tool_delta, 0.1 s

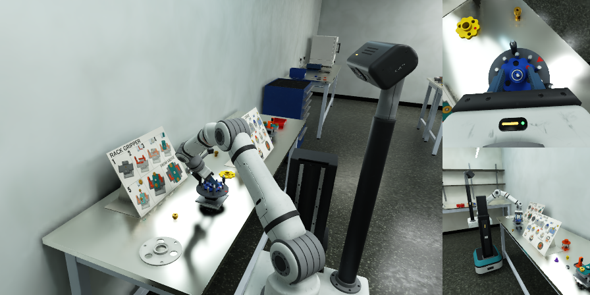R -12 678 1287, 52 78 34, 54 0 -84, 49. Base. Camera 763, 1 36 93, 100 -4 0

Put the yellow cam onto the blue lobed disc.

R514499481500500500500
